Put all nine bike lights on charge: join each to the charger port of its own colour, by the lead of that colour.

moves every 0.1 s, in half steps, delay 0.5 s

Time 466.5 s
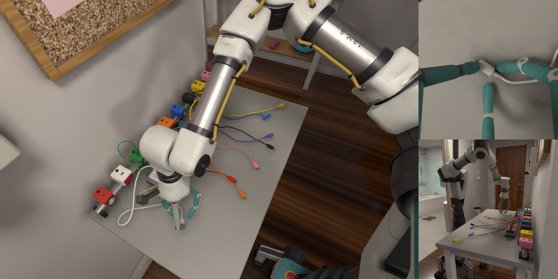C552 R474665307502598483491518598027t500480700i517510700m483510699e531544371

R500500498t500500501
hold
hold
hold
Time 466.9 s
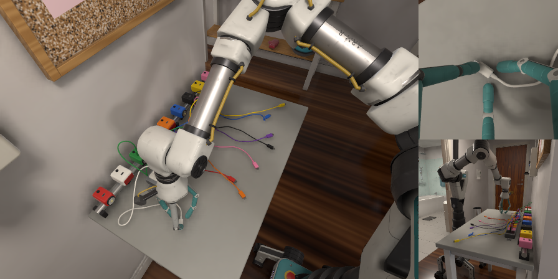C552 R473666307502598483491518598027t500481699i517510700m483510699e530544370

hold
R500500498498500500500t500506500i495498500m504498500
R500500498496500501500
R500500498492500499500t500506500i495497500m504498500
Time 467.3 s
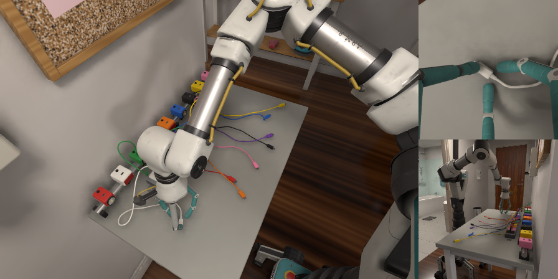C552 R473666307502598482491518598027t500481700i517510700m483510699e530545370

R502502498490500499500t500506500i496497500m504497500
R502502498482500499500t500506500i496497500m504497500
R502504500475500498500t500506500i499500500m501500500
R501506504471500498500t500507499m500501499
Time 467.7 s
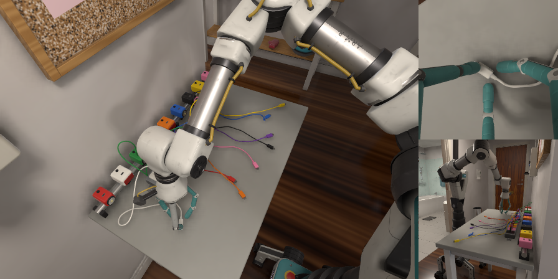C552 R473666307502598482491518598024t500482700i516509700m484510699e530545371

R501506506467500497500t500507499
R501506508463500497500t500504499i496497499m504497499
R501506510459500496500t500507497i490494496m511494497
R502508512455500496500t500510495i484491493m516491494
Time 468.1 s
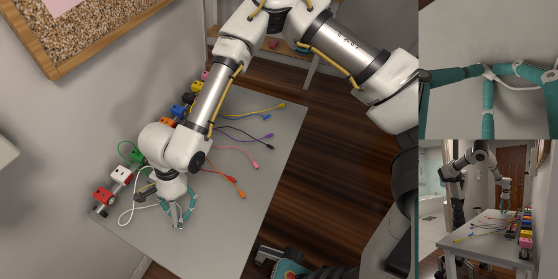C552 R473666306502597476491524597013t500488700i511506700m487507700e532547374

R501506510453500497500t500512495i482492493m516492494
R499506510453500497500t500512495m515493495
R499504508459500498500i483494494m515494495
R501504504471500498500
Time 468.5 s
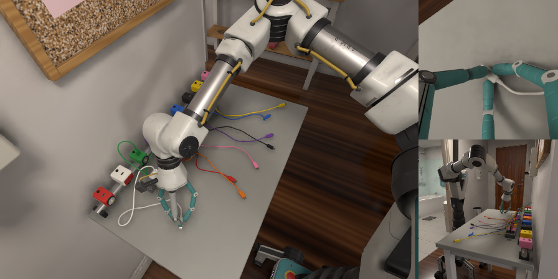C552 R473666306504591458492542590010t500493700i511506700m487507699e537558383

hold
hold
Rt500508497i482495494m517496495
Rt500504499m519496494
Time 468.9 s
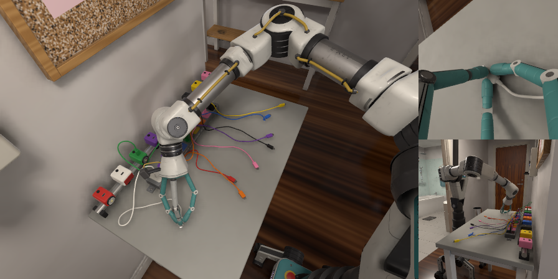C552 R473666307506577436493564576006t500493699i510504699m489505698e544574391

Ri482496494
R500496498m518497494
R500492498m518498494
R500484498502500500500e496488499
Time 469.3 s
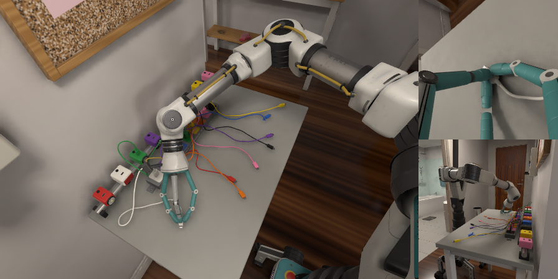C552 R473666307506568427494573568003t500499697i510504699m489504699e546581392

R500478502t500503499i481496493
R501472504506496501500i481497493
R499472508512492502500t500502499
R499474508518486501500i480497493
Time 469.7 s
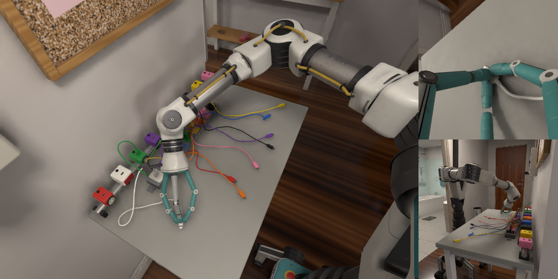C552 R473666307507568427494573568003t500499697i510504699m489504699e546581392

R497476507525482502500t500501500m519498493
R497478508529478504500
R497478510533474507500
R498478512536472509500
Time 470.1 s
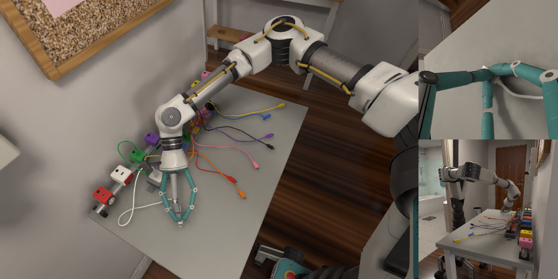C552 R473663307507569428493573569003t500499697i510505699m489505699e546578393

R498478514538472511500t500501500
R496480515538472513500t501500500e473444468
R496484517538472513500e477442467
R496484515537470515500
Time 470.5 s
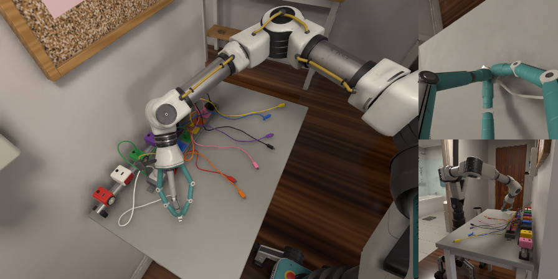C552 R472660310512577438485563576003t500499697i510505699m489506699e542571390

R496486517535470517500
R498488516535470519500
R498490516533472519500
R496490517533472521500i479497492
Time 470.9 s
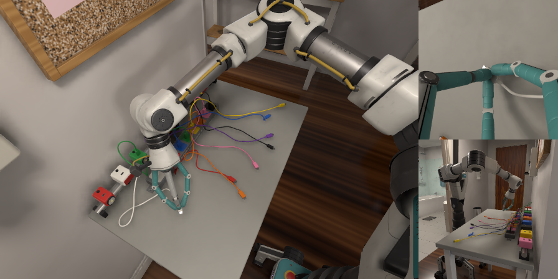C552 R472658314515589458469545584003t500499698i510505699m489506699e538562385

R496490517531472522500
R497492519530472524500
R497492519530472526500e508462489
R497494519528470528500e511470494
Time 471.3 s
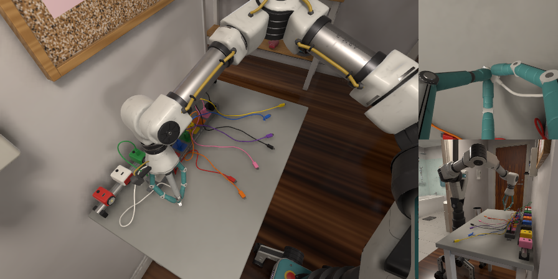C552 R471656319512597480450523584004t500499698i510505699m489506699e535553380

R497494519528470528500e514472498
R495496519526472528500
R495498519524474529500m520496492
R496498517520474527500
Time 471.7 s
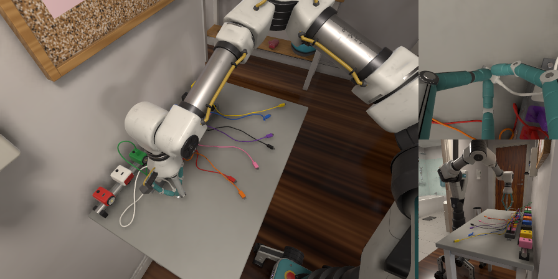C552 R469655324500600500435500576004t500499698i510505699m489506699e535546377

R498498514518476524500
R498498512513480522500e518530530
R497498508511484519500e519538536
R497500507508488513500e515542532
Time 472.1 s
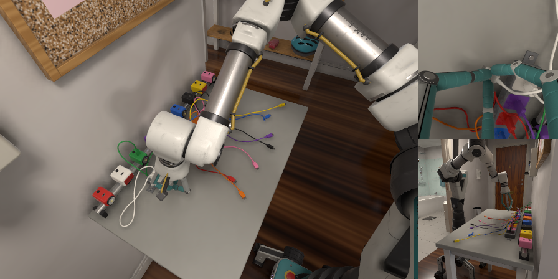C552 R467654328482597515425477562004t500499698i510505699m489506699e537541376

hold
R500498500503498504500
hold
hold
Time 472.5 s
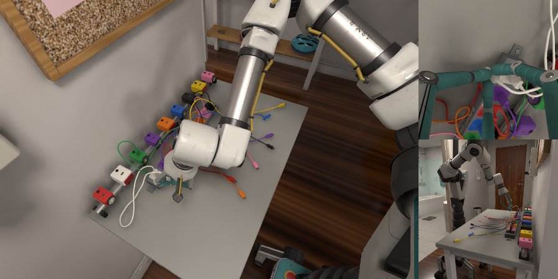C552 R465654332465591521422459548003t500499698i510505699m489506699e540542379

hold
R498506498505500507500
R496514501508500513500
R494526501513500522500e491574520
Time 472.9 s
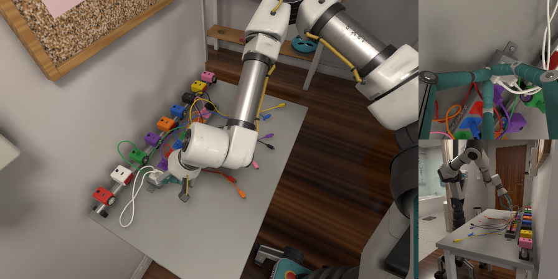C552 R464654333459588522422453542003t500499698i510505699m489506699e541547383

R492530503516500528500e492598525
R492532503516500530500e491614524
R492528503514500526500e497604519
R492524501511500521500e500586514
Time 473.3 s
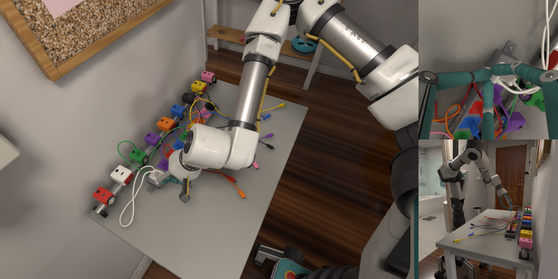C552 R464654333457587524424451542003t500499698i510505699m489506699e541547383

R492518501e506562513
R490512501e505538507
R490506503
hold
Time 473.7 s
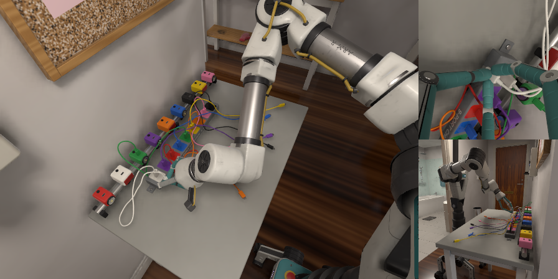C552 R462659335445577531432437537003t500499698i510505699m489506699e539561386

hold
R498498500500500502500m519497493
hold
hold
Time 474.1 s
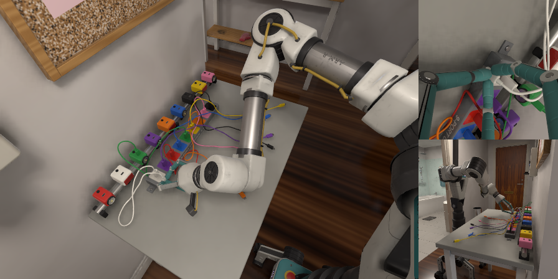C552 R460662336439572533437431535003t500499698i510505699m489506699e539573387

hold
R494496501i489498497m510499497
R492492503t500501500i500500501m500500501
R490490503t500499500i501501500m499501500
